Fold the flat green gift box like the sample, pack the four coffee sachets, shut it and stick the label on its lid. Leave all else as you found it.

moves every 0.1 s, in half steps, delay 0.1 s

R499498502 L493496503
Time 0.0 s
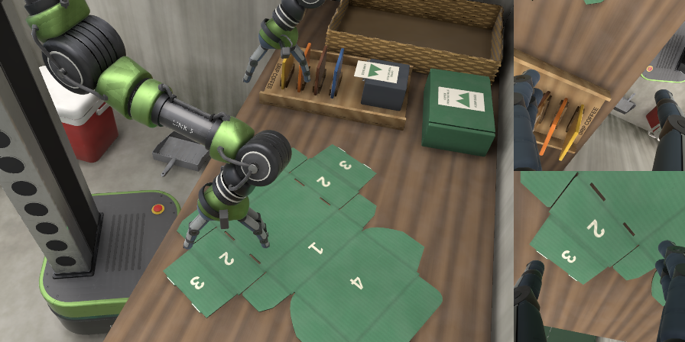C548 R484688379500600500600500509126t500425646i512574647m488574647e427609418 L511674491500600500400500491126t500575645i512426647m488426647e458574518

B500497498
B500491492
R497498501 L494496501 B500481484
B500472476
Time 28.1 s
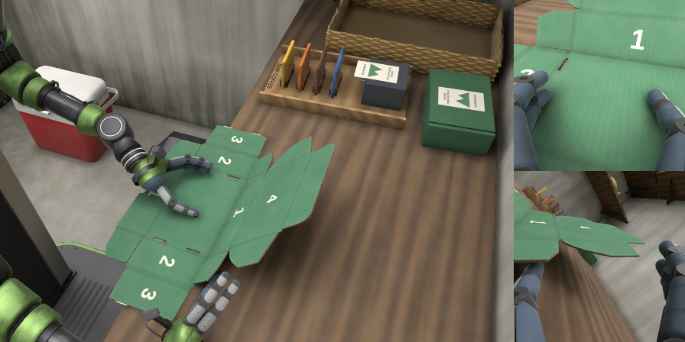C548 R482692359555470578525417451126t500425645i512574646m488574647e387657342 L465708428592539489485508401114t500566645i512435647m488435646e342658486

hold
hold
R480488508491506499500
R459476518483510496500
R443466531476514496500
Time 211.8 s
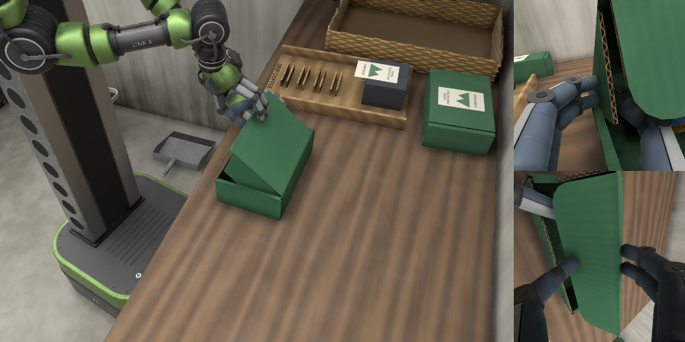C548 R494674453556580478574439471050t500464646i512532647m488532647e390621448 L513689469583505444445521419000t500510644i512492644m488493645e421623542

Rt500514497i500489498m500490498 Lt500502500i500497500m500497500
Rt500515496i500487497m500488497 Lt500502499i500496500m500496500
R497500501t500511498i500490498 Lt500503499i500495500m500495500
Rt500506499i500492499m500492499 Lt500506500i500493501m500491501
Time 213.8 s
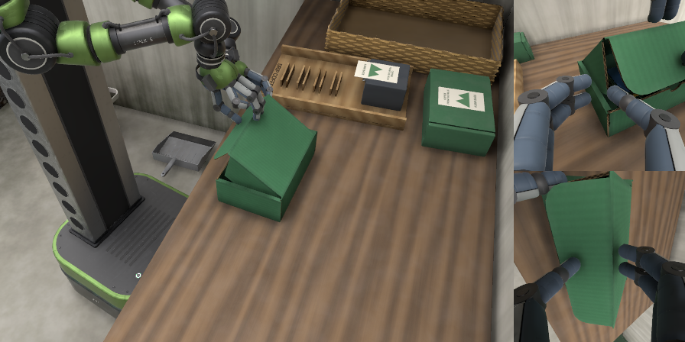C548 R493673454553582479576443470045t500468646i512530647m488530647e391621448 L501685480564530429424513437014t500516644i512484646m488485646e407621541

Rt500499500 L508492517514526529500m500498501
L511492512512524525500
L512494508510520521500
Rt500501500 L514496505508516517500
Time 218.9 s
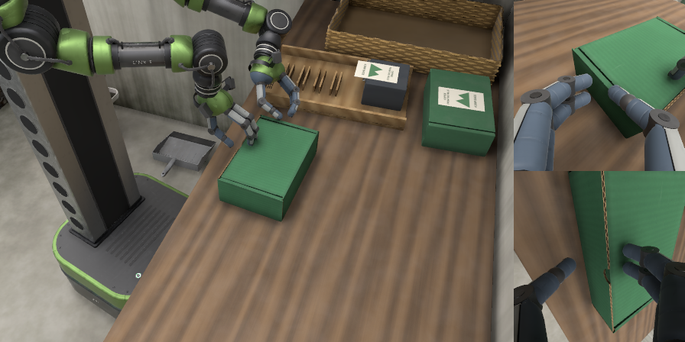C548 R488693456550584478577445466053t500464645i512535647m488534646e390621448 L516690478539549422410499455019t500519646i512483647m488483647e434623538

R508456467518544502500t500503500m500497500 L551504571540496459500
R508460460521552502500t500501500i500499499m500500501 L559512576545496451500t500499499
R511468455522556503500t500503500i500496500m500497500 L564516577549496449500
R515474452522556503500t500503500i500497500m500497500 L567516576550496447500
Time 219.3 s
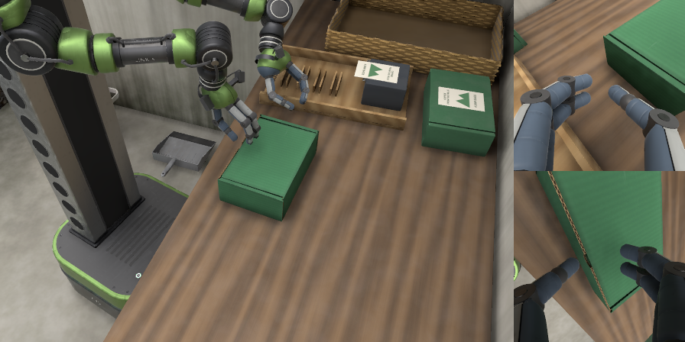C548 R490685449542587475564452440047t500468645i512532646m488532647e392621446 L526692491554555436416534458018t500519646i512483647m488483647e431623538

R520482449522556503500t500504500i500496500m500495500 L566512578550496447500
R524488446521556502500t500504500i500496500m500496500 L564504580549498449500
R527494446521556502500t500504500i500496500m500496500 L563494581551498450500
R527496446521556502500t500504500i500496500m500495500 L566482581551496450500
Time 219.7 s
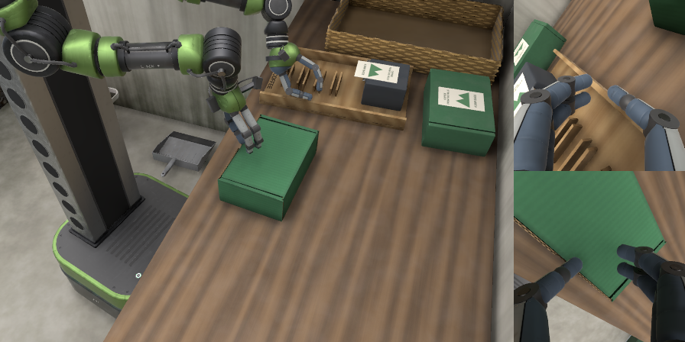C548 R494683441532591474541462417037t500473645i512527646m488527646e397619444 L538693505571552452432568472018t500518646i512483647m488483647e429623538

R527496446521558502500t500504500i500496500 L566472581550496447500
R525496445521558502500t500504500i500496500m500496500 L566466581550496447500
R525496445521556502500t500504500i500496500m500496500 L563464579548498450500
R525494445521556502500t500504500i500496500m500496500 L557466572545498455500
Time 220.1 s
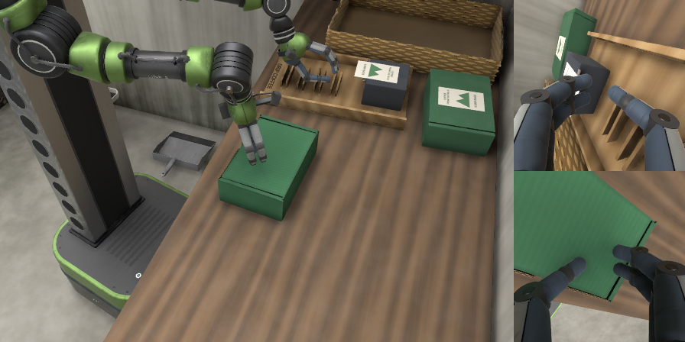C548 R499683431522595476511474404028t500478645i512522646m488522646e403617440 L550688519585540467456590494018t500518646i512483647m488483647e428623538

R525494445522556503500t500500501i500501500m500500501 L544474556535498466500
R525492445522556503500t500504499i500497499m500497499 L524484533522498479500
R525494445521556502500t500501500i500498500m500498500
R524494444521556502500t500504499m500497499 L499496504502498497500
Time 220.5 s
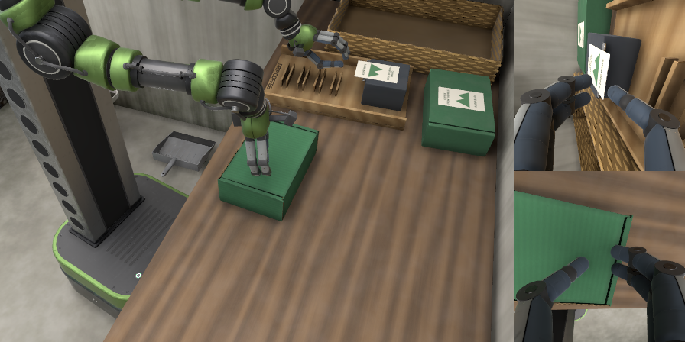C548 R503682422513598483479486403022t500481645i512520646m488520646e409614435 L556685527591531473470595509018t500518646i512483647m488483647e428623538

R520494453517546500500t500507498i500495499m500494499
R510496471510528500500t500501500i500500501m500499500
Rt500498501i500500501m500501501
hold
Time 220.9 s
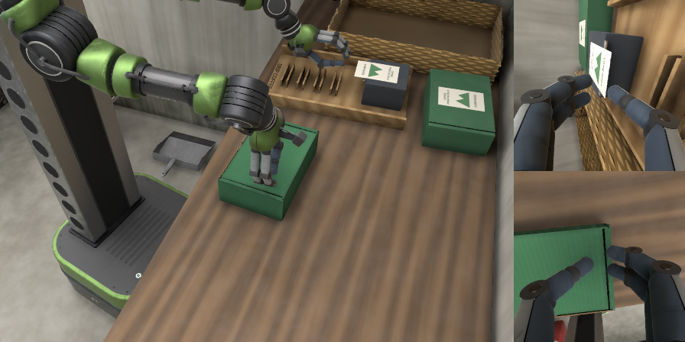C548 R506682416509599488460493409017t500483644i512518646m488517646e412613432 L556685527591531473470595509018t500518646i512483647m488483647e428623538

Rt500497501
R497498501500500500500
L501502498
L513520495498500492500
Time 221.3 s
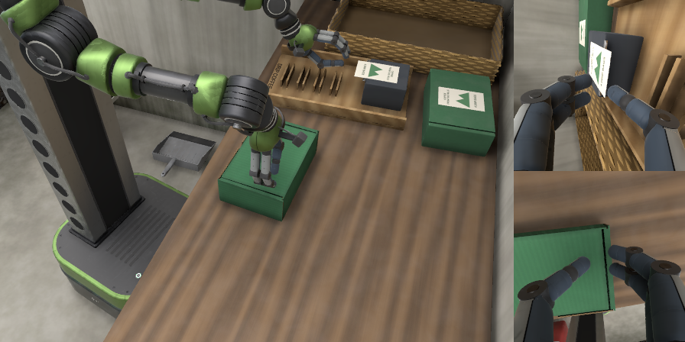C548 R506682416509599488459493409021t500481645i512519647m488518647e412613432 L556685527591531473470595508018t500518646i512483647m488483647e428623538

L528536490495500482500
L538538487495500479500
L539530488495500482500t500499500i500501500m500501500
L539516488496500488500t500496499i500504499m500504499
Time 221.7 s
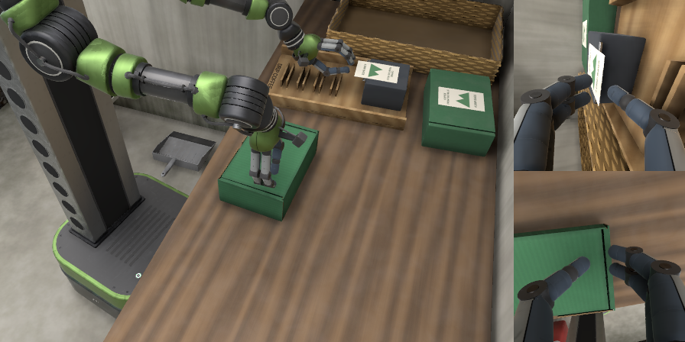C548 R506682416509599488459493409021t500481645i512519647m488518647e412613432 L561690525594522473479598506018t500518646i512483647m488483647e433623538

L537508489t500498500i500502500m500502500
L524502492498500496500t500496499i500504499m500504499
Lt500500501i500499500m500500501
Lt500501500i500499500m500499500
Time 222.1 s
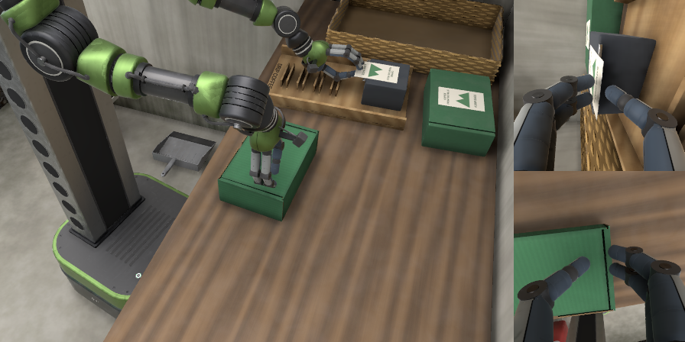C548 R506682416509599488459493409021t500480645i512519647m488518647e412613432 L567692523595517472483598505012t500515645i512486646m488486646e441622538

L498498499t500497500i500504500m500503500
Lt500495500m500505500
hold
Lt500495500i500505500m500505500
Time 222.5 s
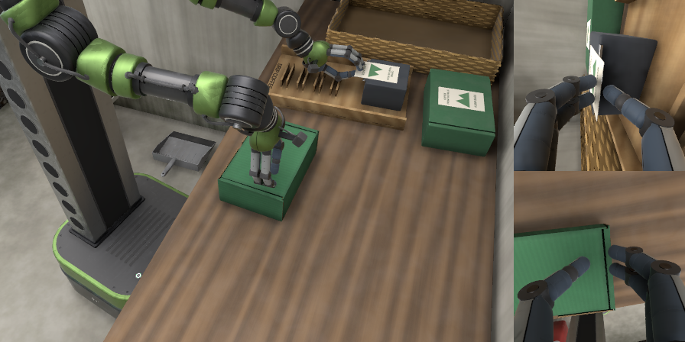C548 R506682416509599488459493409021t500480645i512519647m488518647e412613432 L567692523595517472483599504006t500512645i512489646m488489647e442622538

Lt500495500i500505500m500505500
Lt500495500m500505500
Lt500499499i500501499m500502499
Lt500496497i500504497m500504497
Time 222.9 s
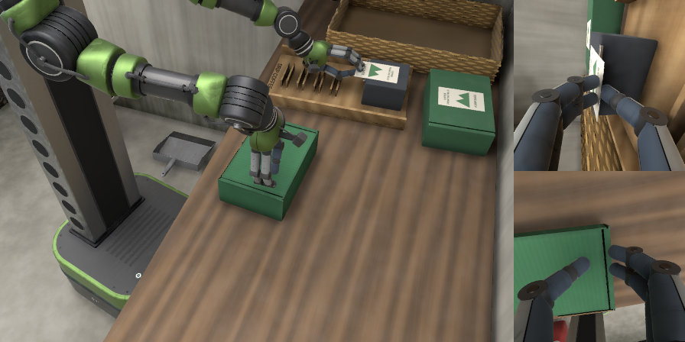C548 R506682416509599488459493409021t500480645i512519647m488518647e412613432 L567692523595517472483599504000t500508646i512492647m488492647e442622538

Lt500491495i500508496m500508496
Lt500489494i500509496m500509495
Lt500490495m500509496
hold
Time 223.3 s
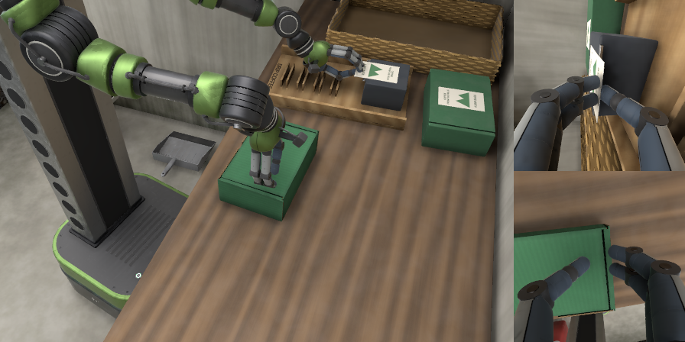C548 R506682416509599488459493409021t500481645i512519647m488518647e412613432 L567692523595517472483599504000t500507644i512493646m488493646e442622538

hold
L491496503
L485494504
L477488506
L466484508
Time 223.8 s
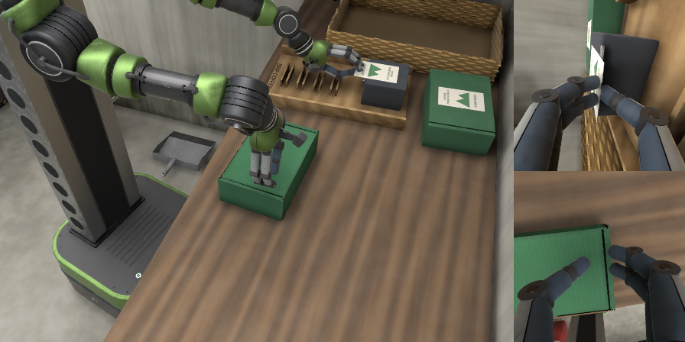C548 R506682416509599488459493409021t500480645i512519647m488518647e412613432 L567691523595517472484599504000t500507644i512493646m488493646e441622538

L453476512
L452466514501500498500
L447456515499500497500
L442444518499500497500
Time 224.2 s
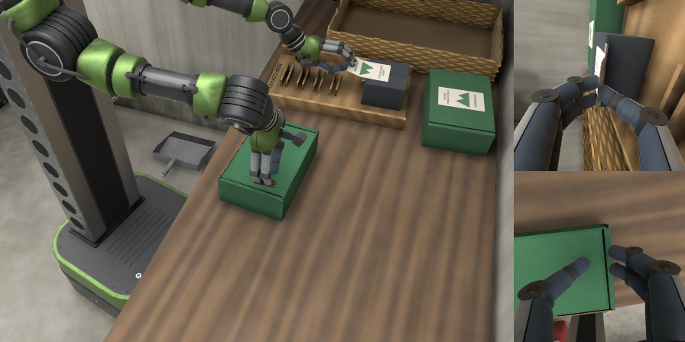C548 R506681416509599488459493409021t500480645i512519647m488518647e412613432 L560687525595517472483598505000t500505643i512493646m488493646e430623538

L439422519500500500500
L437406515503500507500
L422420491503502509500t500493497i500510496m500509496
L408450462505504511500
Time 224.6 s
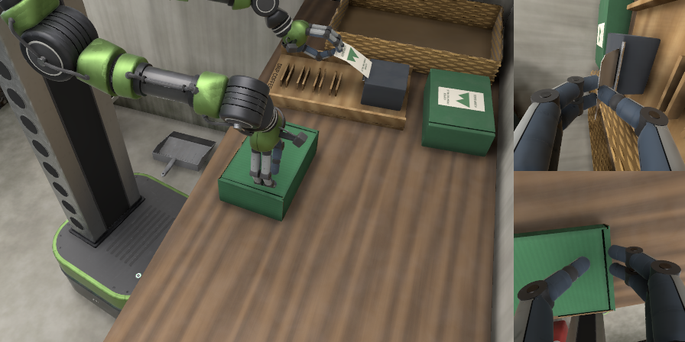C548 R506682416509599488459493409021t500480645i512519647m488518647e412613432 L550675528594519472481598505000t500505643i512493646m488493646e415622537

L406480429504508508500
L411494406503510507500
L422498394501510503500
L426500387501510503500
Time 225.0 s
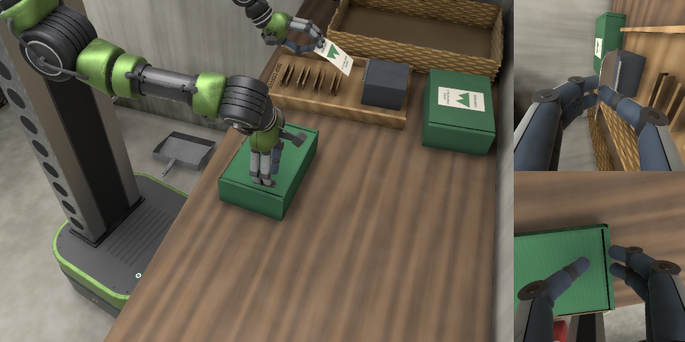C548 R506682416509599488459493409021t500480645i512519647m488518647e412613432 L534671516592525469476597508000t500506644i512493646m488493646e403619542

L430500385501510503500
L433502382501510503500
L433502382499510502500
L434502380499508502500
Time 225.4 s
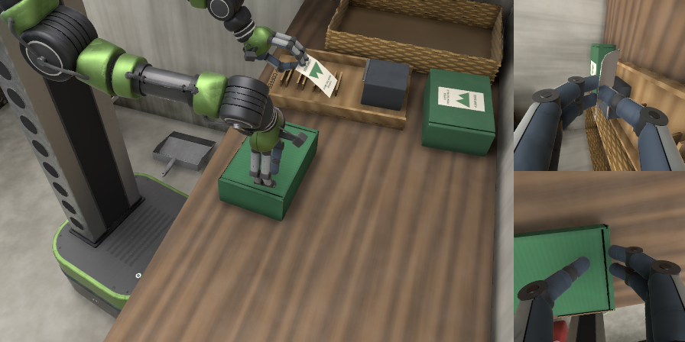C548 R506682416509599488459493409021t500480645i512519647m488518647e412613432 L524671499590527465475596510000t500506644i512493646m488493646e402618551

L433502382
L434504380500504500500
L434510380
L435518381
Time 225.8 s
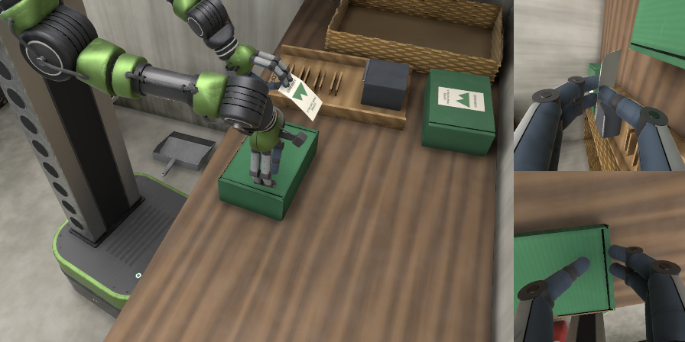C548 R506682416509599488459493409021t500480645i512519647m488518647e412613432 L513672479589527463475596511000t500506644i512493646m488493646e410619558

L437522383
L439524386
L447524396
L456520415
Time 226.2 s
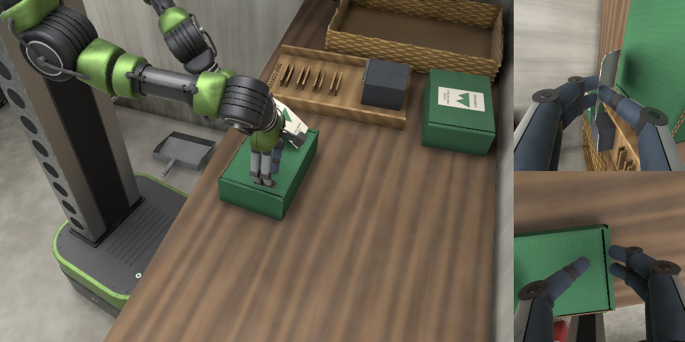C548 R506682416509599488459493409021t500480645i512519647m488518647e412613432 L502676456589527462475596511000t500506644i512493646m488493646e424622551

L472514445
L485506473
hold
hold
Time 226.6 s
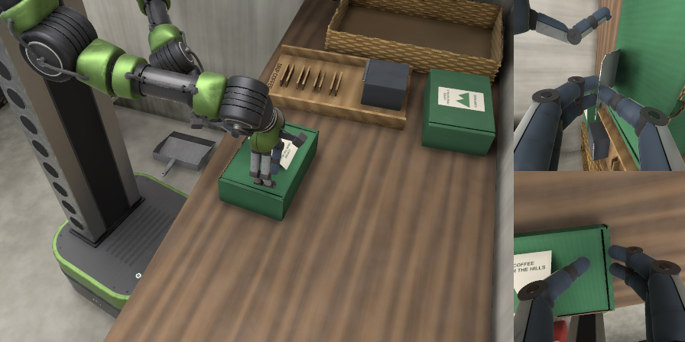C548 R506682416509599488459493409021t500480645i512519647m488518647e412613432 L497678447588527462475596511000t500506644i512493646m488493646e427623546

hold
hold
hold
L496510502
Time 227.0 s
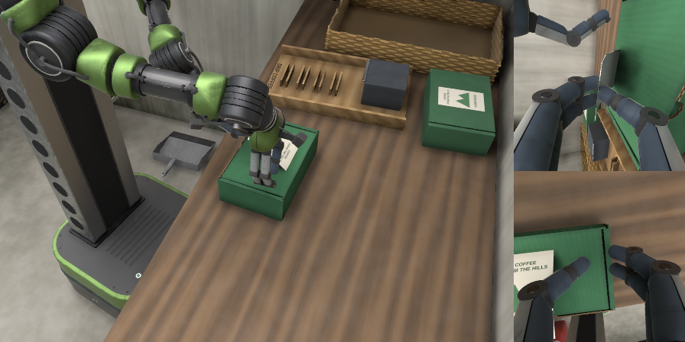C548 R506682416509599488459493409021t500480645i512519647m488518647e412613432 L497678447588527462475596511000t500506644i512493646m488493646e427623546

L493520503
L491524503501500503500
R500500507 L492522502501500506500t500494498i500510495m500510496
R510506543 L492518502504500512500
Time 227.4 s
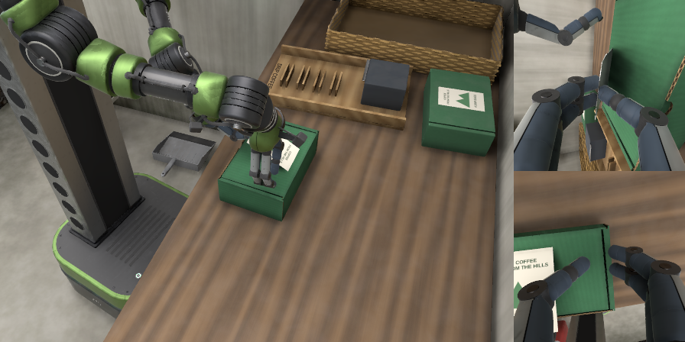C548 R506682416509599488459493409021t500480645i512519647m488518647e412613432 L496682447588529462474596511000t500506644i512493646m488493646e427623545

R522514582500498500500 L493514503508500520500
R529520604 L493510503510500524500
R529524604 L493512503511500527500
R526526587 L493514503510500524500
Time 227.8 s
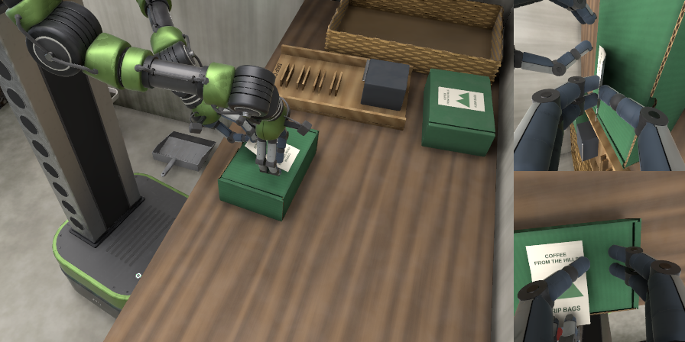C548 R510684429509599488460493409021t500480645i512519647m488518647e413612435 L495684448585539464464592515000t500507644i512494646m488494646e427623544

R519526568 L494514501509500523500
R511526541 L496510502506500516500
R504524519
R499522504
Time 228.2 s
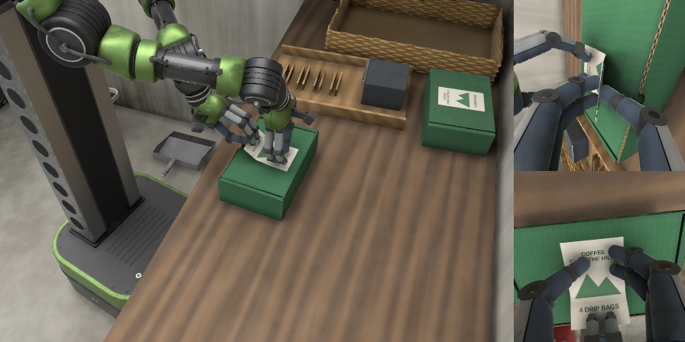C548 R513689439509599488460493409020t500481645i512519647m488518647e417610439 L495687448579551466453586519000t500507644i512494646m488494646e428623542

R496524499 L497500501502500501500
hold
Rt500496502m500499500 Lt500494498i500507497m500507497
Rt500495502 Lt500498499i500502499m500502499
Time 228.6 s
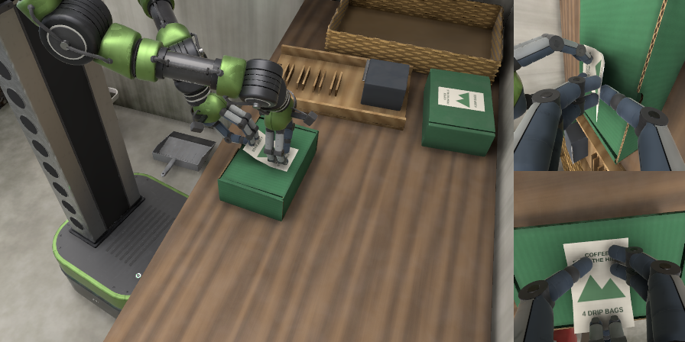C548 R513690440510599489460493408018t500484644i512519647m488520646e419610439 L495687448579552466453586520000t500507645i512494646m488494646e428623541

R495520497t500494503 Lt500501500i500499500m500499500
Lt500502500i500498500m500498500
Rt500493503 Lt500503500i500496500m500497500
R494520498 Lt500504500i500495500m500495500
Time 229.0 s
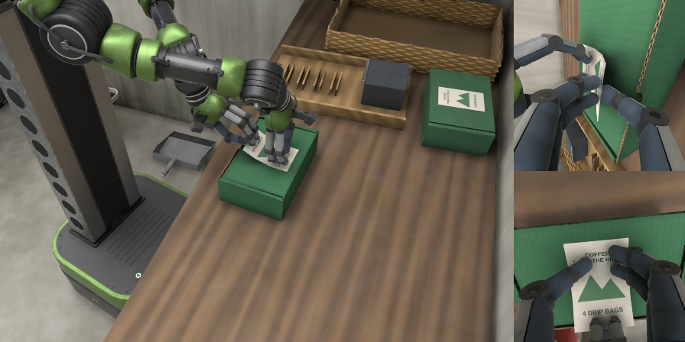C548 R514690440510599489460494408018t500484644i512519647m488520646e419609439 L494687448579552466453586520000t500509645i512493646m488492646e428623541

Rt500492504m500498501 Lt500508500i500493500m500493500
Rt500491504 Lt500508500m500494500
Rt500490504 Lt500508500
Rm500497500
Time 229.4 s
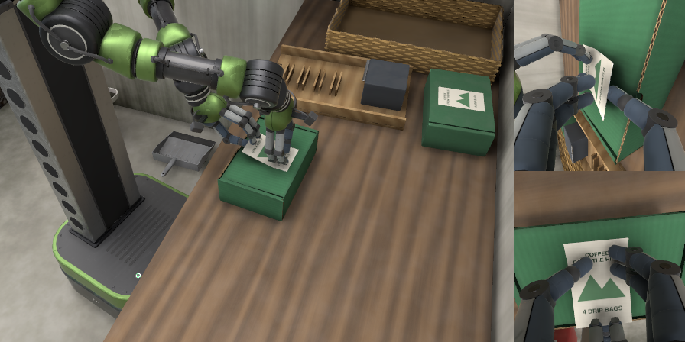C548 R514690440510599489460494408018t500484645i512519647m488519647e419609439 L495687448579552466453586520014t500517645i512486646m488486646e428623541

Rt500489504 Lt500503500
Rt500488504 L496498502i500499500
L491496503t500500501
Rt500487504 L487496505t500499500
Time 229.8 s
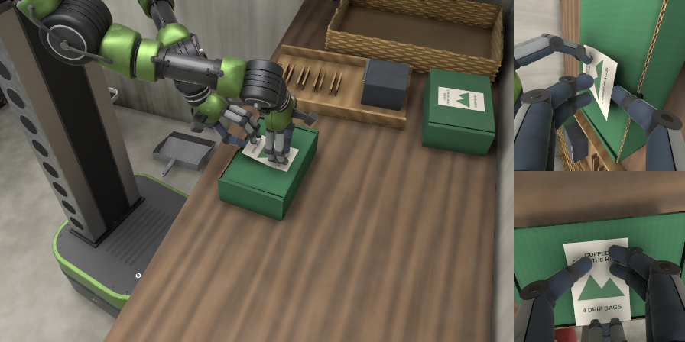C548 R514690440510599489461494408018t500483645i512519647m488519647e419609439 L494687448579551466453586520019t500521646i512485646m488485646e428623541

L480496508t500500499m500501500
Rt500486504 L473498511t500495498i500503500m500504499
Rt500485504 L466498515t500497499i500498501m500498500
Rt500485504 L452494521501500503500
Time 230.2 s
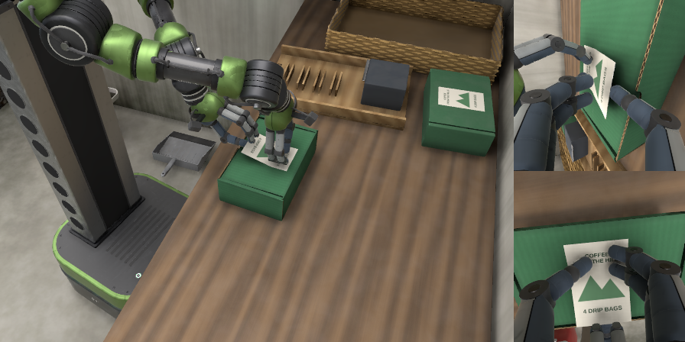C548 R514690440510599490461494408018t500483645i512519647m488517647e419610439 L493687449579551466453586520016t500519646i512485646m488487646e428623542

Rt500485504 L447490525502500504500
Rt500485504m500501500 L458490520i500499500
Rt500485504 L482496509
Rm500502500
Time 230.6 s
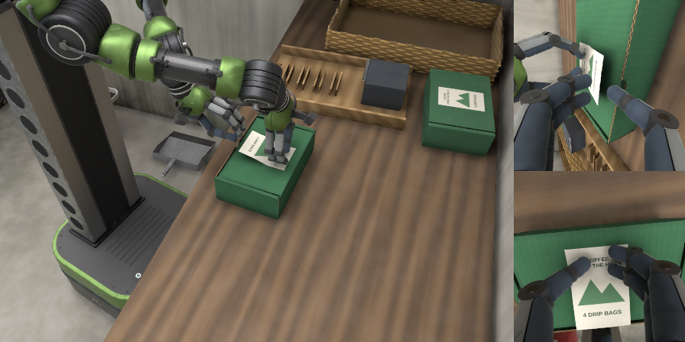C548 R513689440511599490460495408019t500481645i512519647m488517647e419610439 L485685452578552466452585521017t500517645i512483647m488483646e426623548

Rt500485504
Lt500501500
hold
hold
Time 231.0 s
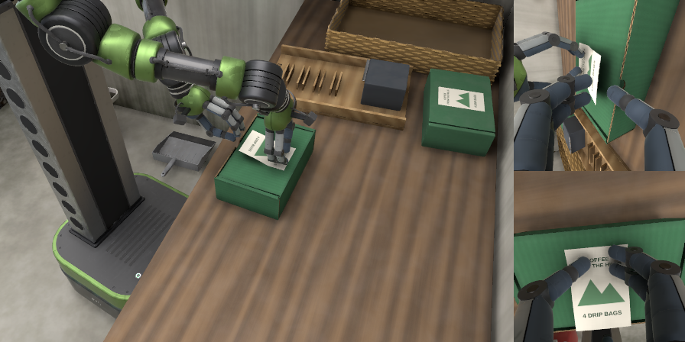C548 R513689440511599490460495408020t500481645i512519647m488518647e419610439 L485685452578553466452585521018t500518645i512483647m488483646e426623548

hold
L504502501
L506502499
Rt500484505
L503500499
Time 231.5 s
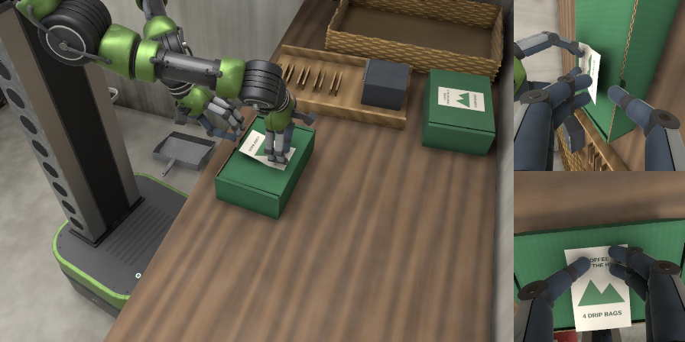C548 R513689440511599490460495408020t500481645i512519647m488518647e419610439 L485685452578553467452585521018t500518645i512483647m488483646e426623548

hold
Rt500484504
hold
R496516499 L501494520502500504500t500508500i500492500m500492500
R496500499 L498480557503500509500t500516500i500483500m500484500
R480490508501500506500t500484503 L495466596505502513500t500519500i500480500m500480500
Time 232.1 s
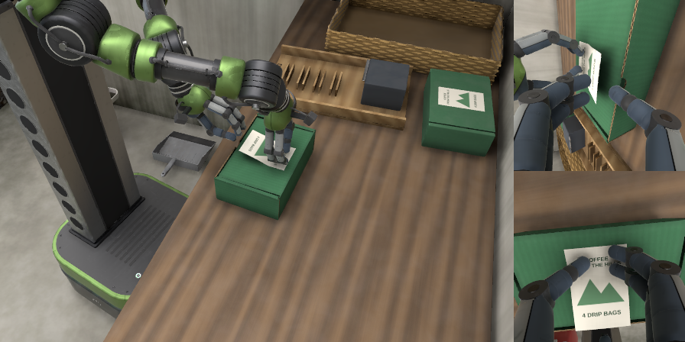C548 R513689440510599490460495408021t500480646i512519647m488518647e419610439 L485685454578554467451584521025t500522645i512480647m488480646e426623548

R445492528508502513500 L494456619506502516500t500514500
R427498537512502518500t500492501 L495450625506500516500
R438504528t500504499 L501446624507500514500
R468510512t500512497 L511444619505500513500
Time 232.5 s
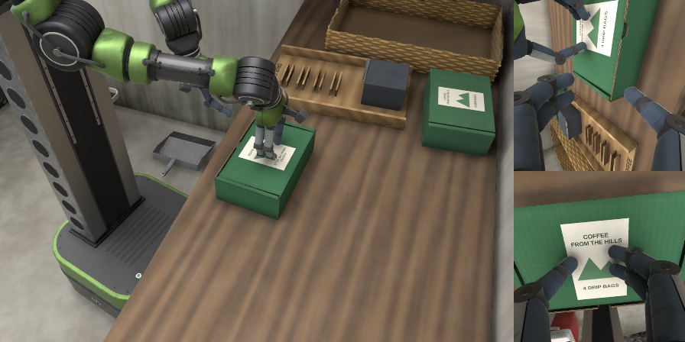C548 R504689444502600495460496408035t500466649i512519647m488518647e412614440 L485677476571563468442578525059t500538645i512463647m488463646e416618565

R489518502t500513497 L526444614507500512500
R497520498t500510498 L540446609507498512500
Rt500507499 L548448600506498509500
R496508495t500506499 L543458580504498508500
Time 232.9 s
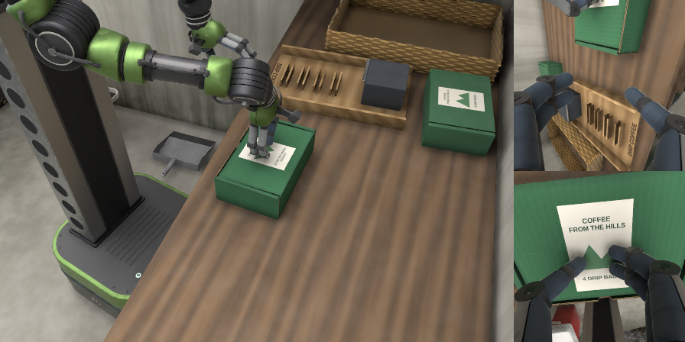C548 R503690445502600496460497408025t500476646i512519647m488518647e412613440 L489668493566569470437573527059t500539645i512462647m488462646e404615566

R496494492t500506499 L526474547
R481486499t500506499
R454486515
R439492526t500499500 L499498502
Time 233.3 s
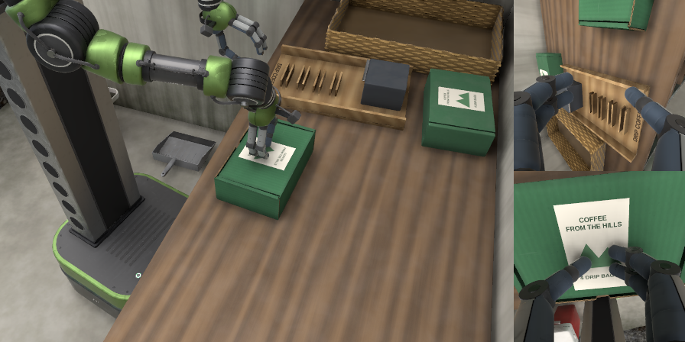C548 R501689445502600496460497408018t500483645i512519647m488518647e408615441 L494664500564571471435570528059t500539645i512462647m488462646e397615559

R449504521
R473512511
R492518504
R500518500t500499500
